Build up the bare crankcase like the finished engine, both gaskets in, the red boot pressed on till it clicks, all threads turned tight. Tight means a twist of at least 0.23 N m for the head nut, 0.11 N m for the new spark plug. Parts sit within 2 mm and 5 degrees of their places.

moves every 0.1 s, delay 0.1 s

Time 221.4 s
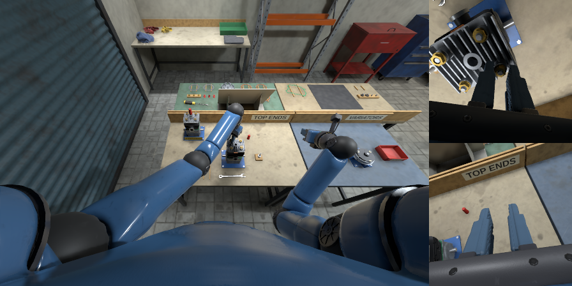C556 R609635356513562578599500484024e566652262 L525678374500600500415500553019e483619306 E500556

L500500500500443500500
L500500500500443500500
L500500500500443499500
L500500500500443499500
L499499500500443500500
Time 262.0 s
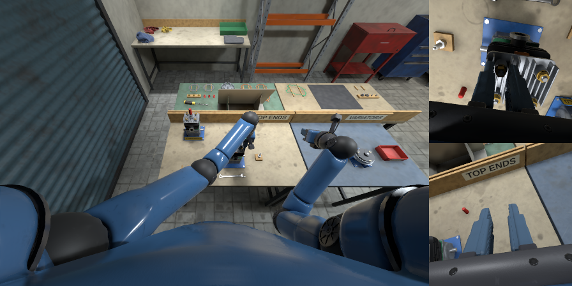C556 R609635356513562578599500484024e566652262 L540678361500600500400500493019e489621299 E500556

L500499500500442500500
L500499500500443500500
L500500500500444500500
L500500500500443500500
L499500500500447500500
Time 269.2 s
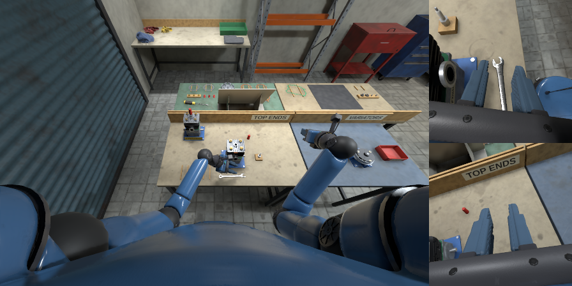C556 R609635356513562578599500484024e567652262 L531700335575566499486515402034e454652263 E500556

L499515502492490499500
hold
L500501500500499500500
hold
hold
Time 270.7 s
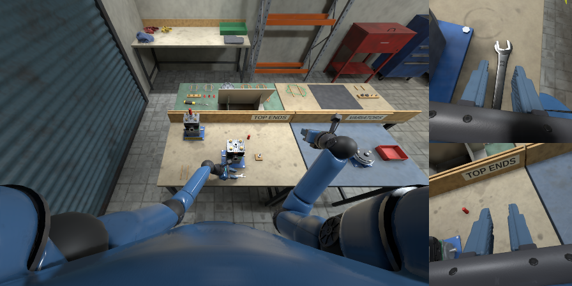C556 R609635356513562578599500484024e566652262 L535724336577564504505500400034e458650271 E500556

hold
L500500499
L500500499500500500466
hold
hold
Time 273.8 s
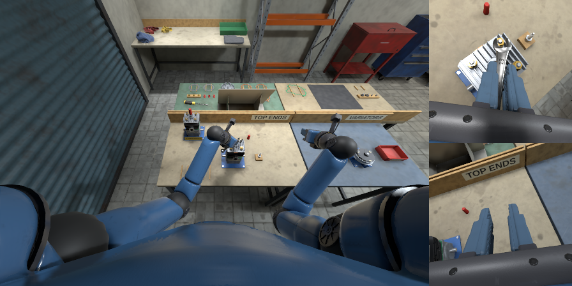C556 R609635356513562578599500484024e567652262 L529668364549579537567494426013e463647276 E500556

L498502498500502500500
L496505496500504500500
L497508497
L499509500
L501506501500501500500
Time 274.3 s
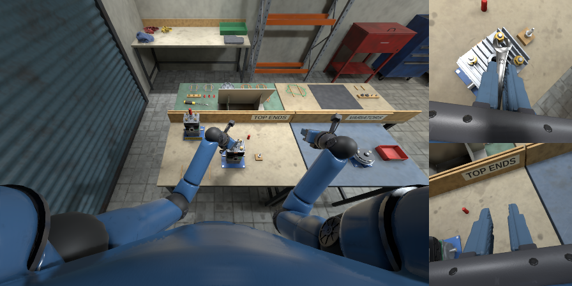C556 R609635356513562578599500484024e566652262 L528671363550579535564494423013e462647275 E500556

L502502502
L500500503500501500500
L498500504500503500500
L497499505500508500500
L497499508501512500500
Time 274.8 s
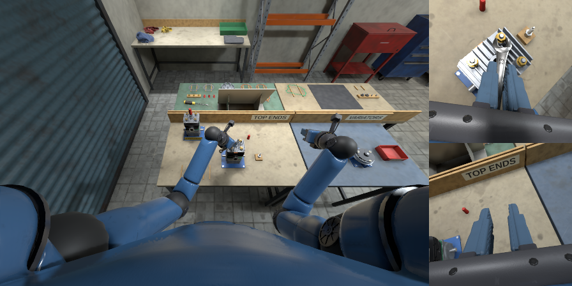C556 R609635356513562578599500484024e566652262 L528672364552579532560494420013e462647276 E500556

L499501508501511500500
L502501507500507500500
L504501505500504500500
L504500504501503501500
L501500502500503501500
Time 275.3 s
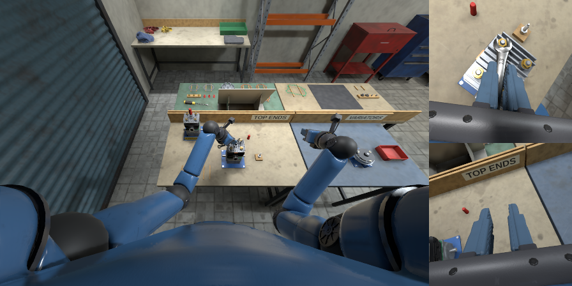C556 R609635356513562578599500484024e567652262 L529673368556579524547494412013e463644282 E500556

L500499501500503500500
L499500502500507499500
L498499505500511499500
L497499506500512500500
L497499507501512500500
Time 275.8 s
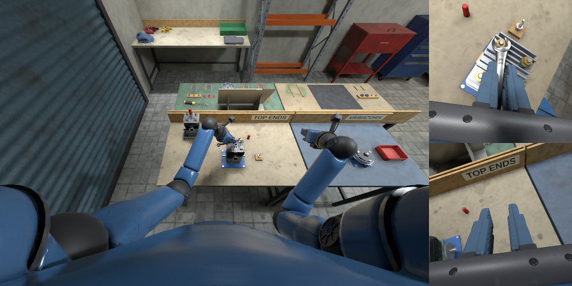C556 R609635356513562578599500484024e567652262 L529673369559579518537493407013e463642287 E500556

L498500507501511500500
L498499507501510500500
L498499506501507500500
hold
hold
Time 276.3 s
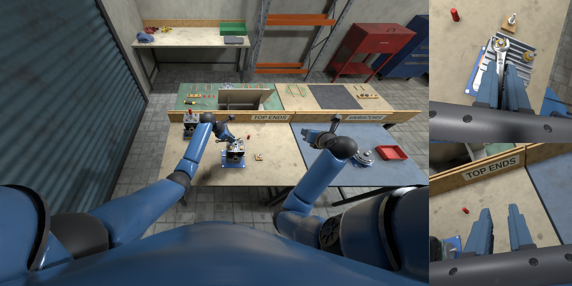C556 R609635356513562578599500484024e566652262 L528673371561579506518493402013e464638294 E500556

hold
L499500501501494500500
L499499499501490500500
L498494497501492500500
L497487497501496500500
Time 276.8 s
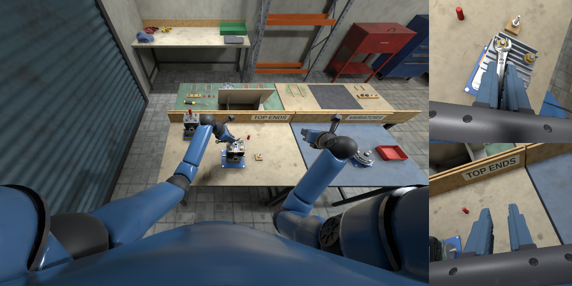C556 R609635356513562578599500484024e566652262 L528673370560579512526494404013e463639291 E500556

L498479493501496499500
L500475486502494497500
L503476471504489494500
L505480455506485492500
L506486448507485491500
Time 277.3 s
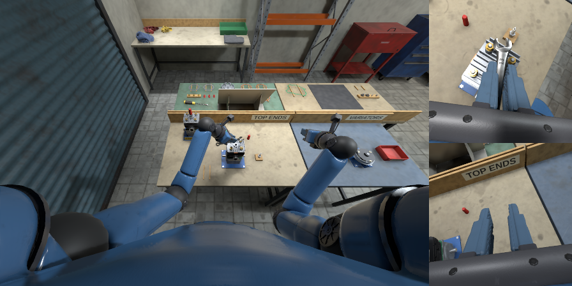C556 R609635356513562578599500484024e567652261 L528662363562575522537496407013e461645281 E500556

L505491449507487491500
L504495461505492494500
L502497476502497497500
L501500491
L501501499500500500500
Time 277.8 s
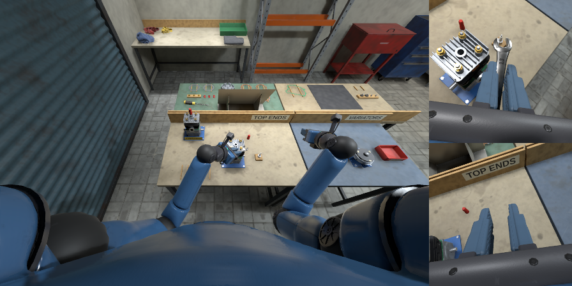C556 R609635356513562578599500484024e567652263 L530657341565564542554500416013e453654256 E500556

hold
hold
B500501499
B503508494
B508520485
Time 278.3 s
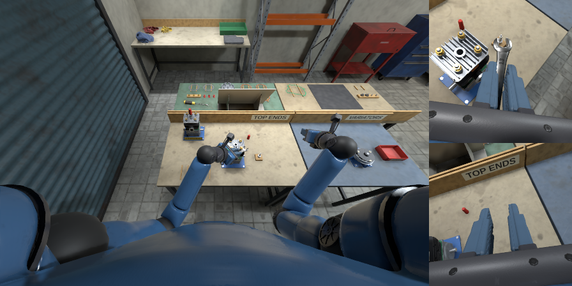C556 R609635356513562578599500484024e566652262 L530657340564564542554500416013e452654255 E500556

B514533475
B518544468
B521551463
L494500502 B523553461
B522550463
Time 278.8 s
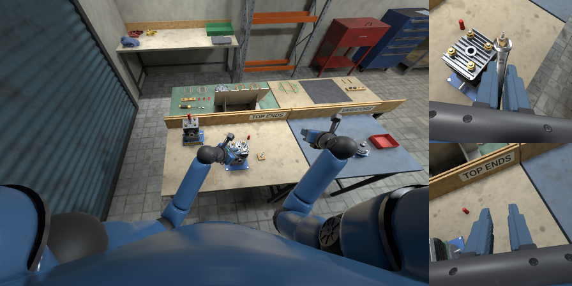C556 R609635356513562578599500484024e569652262 L530657340564564542555500416013e455654253 E500556

B518543467
B514532474
B509519484
B503507494
hold
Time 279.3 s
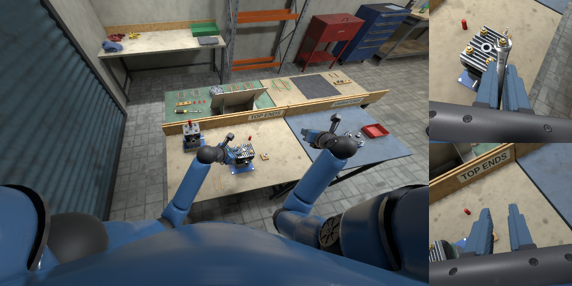C556 R610635356513562577599500484024e568652261 L530658340565564542554499416013e454654254 E500556

hold
hold
hold
hold
hold
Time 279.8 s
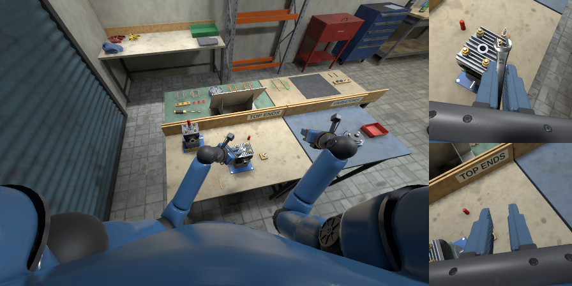C556 R609635356513562578599500484024e566652262 L530657340564564542555500416013e452654256 E500556

hold
hold
hold
L501505499
L500511499
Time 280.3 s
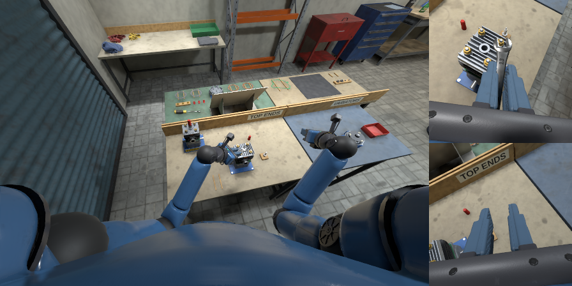C556 R609635356513562578599500484024e566652262 L530658340564564542554500416013e452654255 E500556

L500520499
L500526499
L500522499
L501514499
L501507499
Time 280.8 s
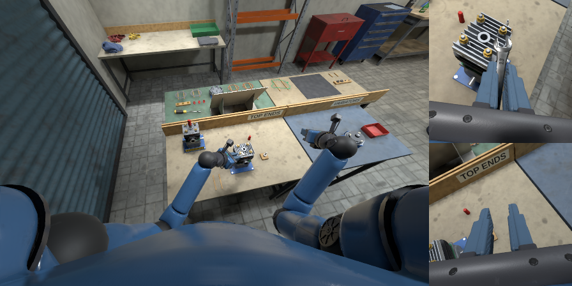C556 R609635356513562578599500484024e567652262 L530669340564564542554500416013e450654252 E500556

hold
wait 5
L500499500
hold
hold
L494502500500499500500
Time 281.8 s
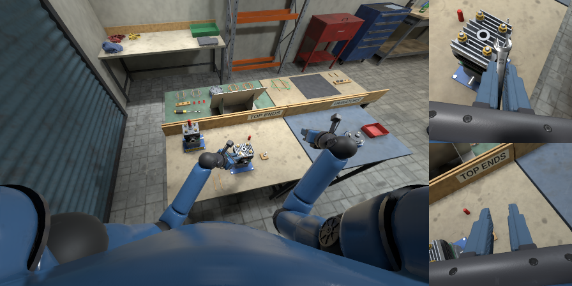C556 R609635356513562578599500484024e566652262 L530670340564564542554500416013e450654251 E500556

L489505500500498500500
L486507500501498500500
L485508501501498500500
L491510501500498500500
L498510502
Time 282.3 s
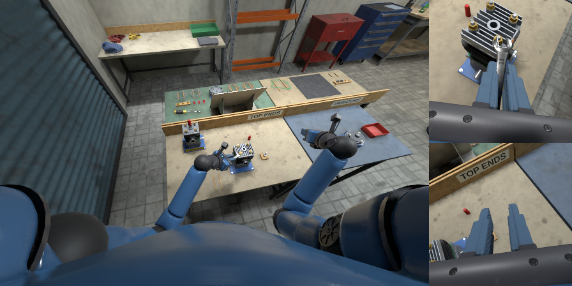C556 R609635356513562578599500484024e567652262 L524673340563564544557500418013e448654248 E500556

L502506503
L503501503
L501500503500501500500
L498500504500504500500
L496500506500508500500
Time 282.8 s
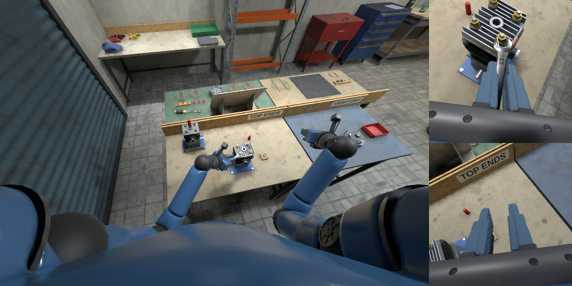C556 R609635356513562578599500484024e566652262 L525676342564564543556500417013e448654249 E500556

L497499508500511500500
L500499508501510500500
L502499507501507500500
L504500506500504501500
L505499505500502500500
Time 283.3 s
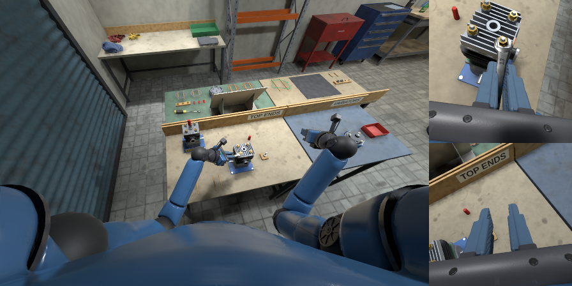C556 R609635356513562578599500484024e567652262 L525676345570564531541500409013e450654255 E500556

L502499503500502500500
L500499502501504500500
L499500503500508500500
L498501506500512500500
L498500508500513500500
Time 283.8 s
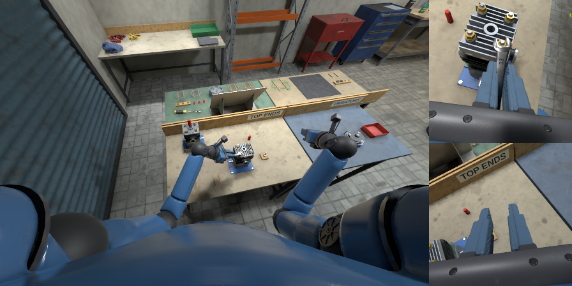C556 R609635356513562578599500484024e567652263 L525676348573564524531500405013e452653260 E500556

L498500509500513500500
L498500509501514500500
L498500509501512500500
L499500507501507500500
hold
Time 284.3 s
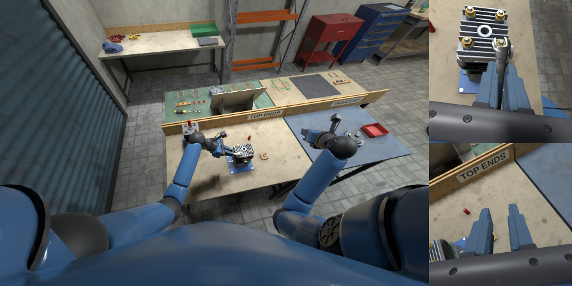C556 R609635356513562578599500484024e567652262 L525676350577564504506499400013e454650272 E500556

hold
L500500501501494500500
L499499499501490500500
L497494497501492500500
L495488499501495500500
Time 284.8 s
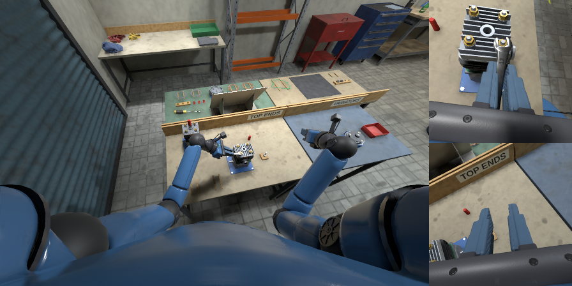C556 R609635356513562578599500484024e566652262 L524675349576564511514500401013e454650269 E500556

L494487506500491500500
L494490513499486500500
L494498517499484500500
L494503517500484500500
L496503510500490500500
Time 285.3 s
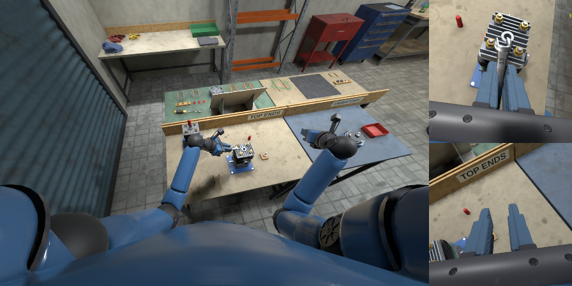C556 R609635356513562578599500484024e567652262 L521671355572564527535500406013e453651266 E500556

L498501503
hold
hold
L498502497500500501500
L497505495499499501500
L498508497
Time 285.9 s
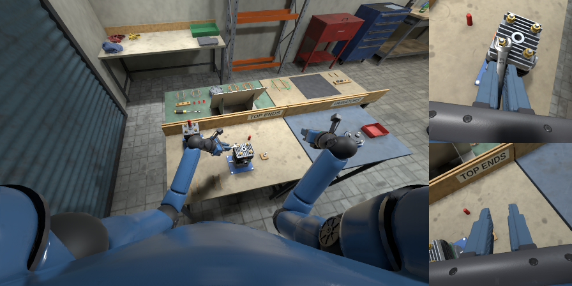C556 R609635356513562578599500484024e567652262 L520672357570564531541500409013e453652265 E500556

L500509500
L502506501
L503501502
L503499500500499500500
L503500497500496500500
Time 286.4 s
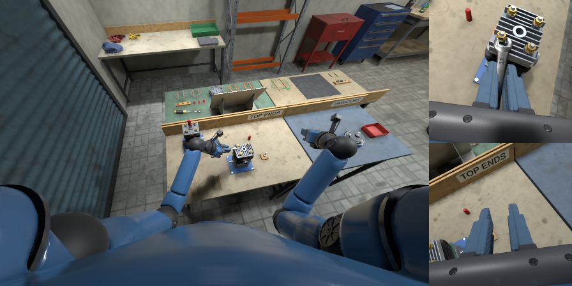C556 R609635356513562578599500484024e567652262 L520676357569565531541499409013e453652264 E500556

L505500496500491500500
L506499496500488500500
L506498498500490500500
L505499501500493500500
L505500503500496500500
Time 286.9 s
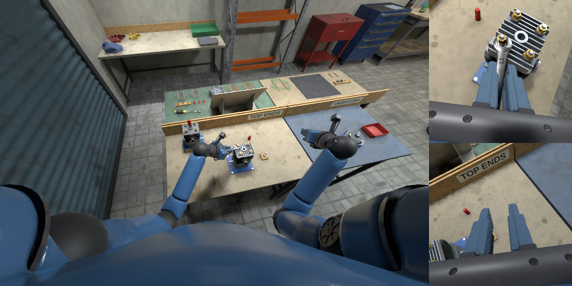C556 R609635356513562578599500484024e567652262 L523676355563565542555500417013e453653260 E500556

L504500505500498499500
L502500504500500499500
L499500502500503500500
L498499504501508500500
L497500506500512500500
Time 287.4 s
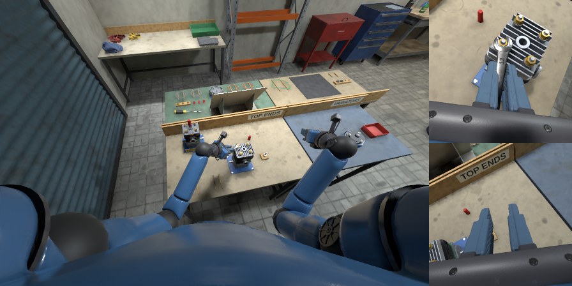C556 R609635356513562578599500484024e567652262 L524676357563565543557499418013e454653261 E500556

L496499507500513500500
L496500508501513500500
L497500506501508500500
hold
hold
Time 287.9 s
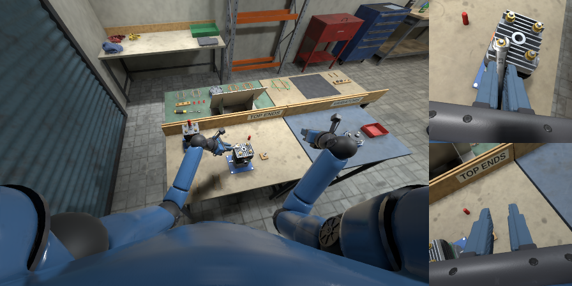C556 R609635356513562578599500484024e566652262 L523676359571565528538499407013e454651269 E500556

hold
L499500502501495501500
L499499500501491501500
L498496498501492501500
L498491497501495500500
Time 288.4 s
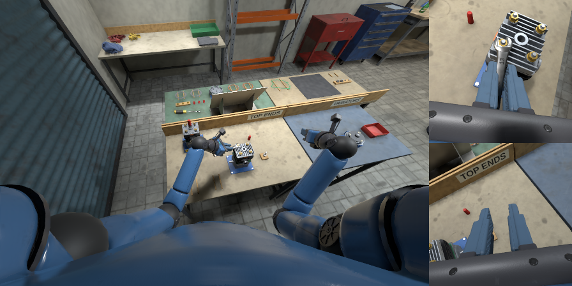C556 R609635356513562578599500484024e566652262 L523675358568565533544500410013e454651266 E500556

L498486497500496501500
L501482495498497502500
L511483491496498504500
L523487486493498506500
L531495481491497508500
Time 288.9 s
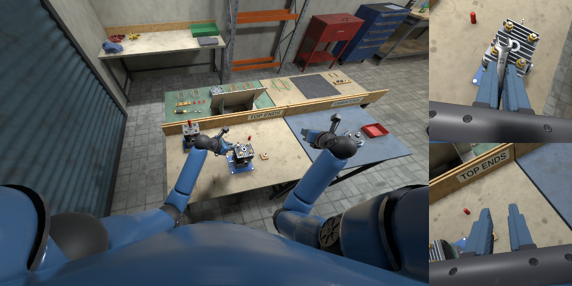C556 R609635356513562578599500484024e567652262 L526668355563570535550499413013e455651266 E500556

L534502479491497508500
L527504483493499506500
L517502489496500503500
L507501495
hold
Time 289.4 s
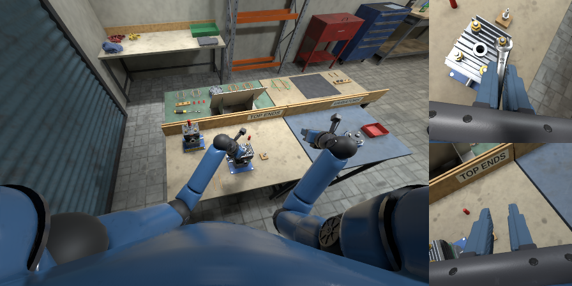C556 R609635356513562578599500484024e566652262 L539668347553580528553494416013e463649270 E500556

hold
hold
L499501497
L497504495
L498507496
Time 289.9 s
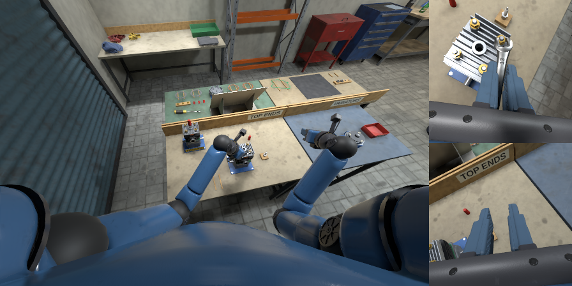C556 R609635356513562578599500484024e566652262 L539669346554580528553493416013e463649269 E500556

L500508499
L501506501
L502502503
L501500504500501500500
L499499504500504500500
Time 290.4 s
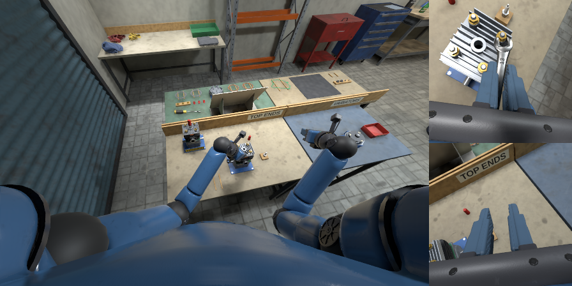C556 R609635356513562578599500484024e567652262 L539672346554580527553494415013e463649268 E500556

L498499505500508500500
L498500508500511500500
L500501508500510500500
L503501507501507500500
L504501505501504500500
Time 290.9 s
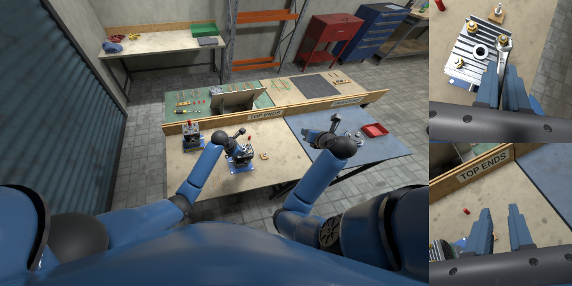C556 R609635356513562578599500484024e567652262 L539673349558580518538493408013e464648274 E500556

L504500503500503500500
L502500502500503501500
L500500501500503500500
L499499502500506500500
L499499504500509500500
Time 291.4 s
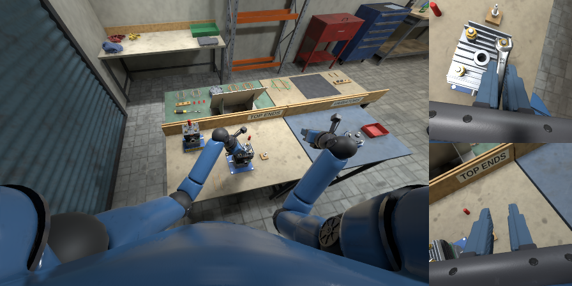C556 R609635356513562578599500484024e567652262 L540673351559580514531493405013e465646277 E500556

L499500505500511500500
L499500506501511500500
L499500507501511500500
L499500508500510500500
L499500506500506500500
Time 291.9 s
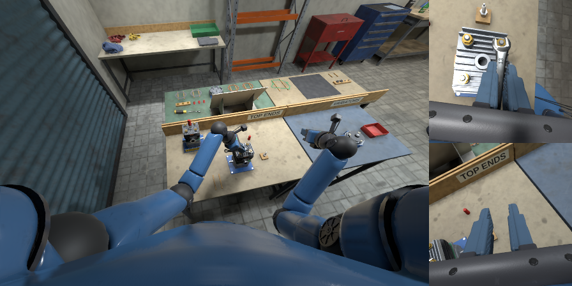C556 R609635356513562578599500484024e567652263 L540673353560580501511493401013e467643284 E500556

hold
hold
L499501502502494500500
L499500500502490499500
L498495499501492499500
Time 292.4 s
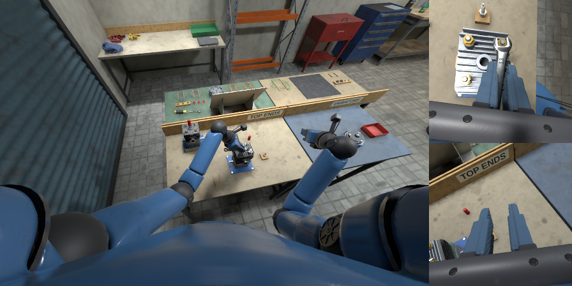C556 R609635356513562578599500484024e566652262 L540673353560580502512494401013e467642285 E500556

L497488497500495500500
L501482493501498500500
L507482486501501499500
L515488471501504498500
L522498456501505497500
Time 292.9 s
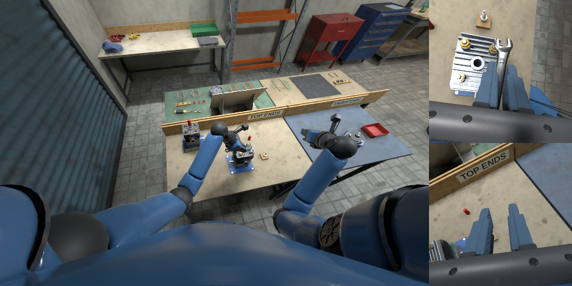C556 R609635356513562578599500484024e567652262 L542666348561579506517495402013e466644280 E500556

L524513451501504496500
L521527453501503495500
L516539461502502494500
L511547471502499493500
L506554484502496494500
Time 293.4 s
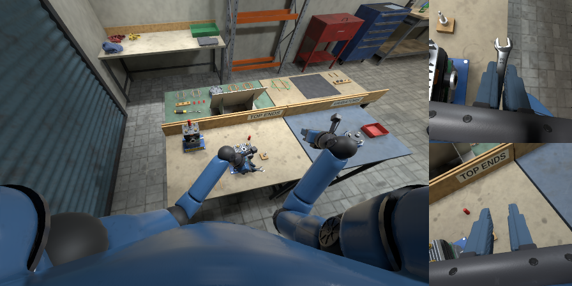C556 R609635356513562578599500484024e566652262 L552679325568573505510497401013e462651264 E500556

L502557496502494495500
L499557508502492495500
L497556517502491495500
L496549519501492497500
L495540516501493499500
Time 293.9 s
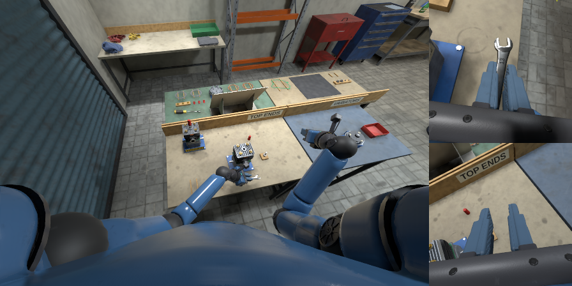C556 R609635356513562578599500484024e567652262 L553710326574566516523498403013e458653258 E500556

L497531510
L498525503
L499516501
L500509500
L500503500
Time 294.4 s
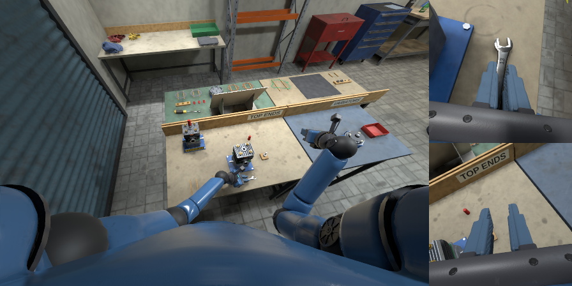C556 R609635356513562578599500484024e566652262 L552724329573565520527498404013e462651263 E500556

L500501500
hold
hold
L500500500500500499513
hold
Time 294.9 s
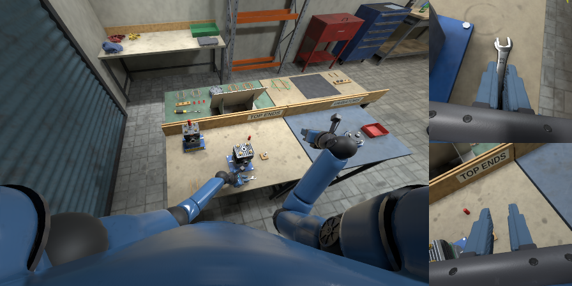C556 R609635356513562578599500484024e567652262 L552724329573565520527499404013e462651264 E500556

hold
hold
R500501500500500500516 L499498499
R498507501500499500500 L496492499
R495517502500498500500 L493484499
